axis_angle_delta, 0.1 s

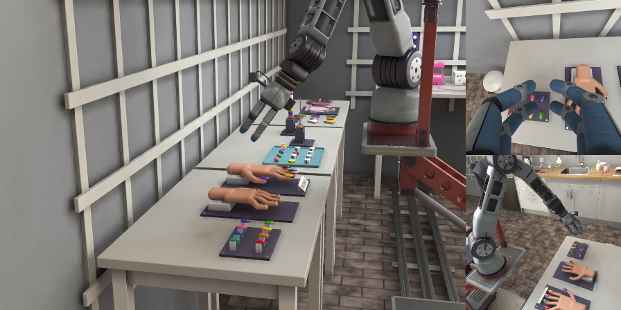R 622 428 276, 56 15 -82, 8 -99 -12, 19, tips 18 -18 146, 18 18 147, -18 17 147, -18 -17 147. Camera 324 1876 606, 23 -94 -26, -97 -23 -2

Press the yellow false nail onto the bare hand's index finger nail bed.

position: -1.6 2.9 -2.3; rotation: -0.85 -0.33 -0.41 2.4; gripper: 2.0; thumb: 0.0 -0.1 0.1; index: 0.0 0.1 0.0; middle: 0.0 0.0 0.0; ring: 0.0 0.0 0.0
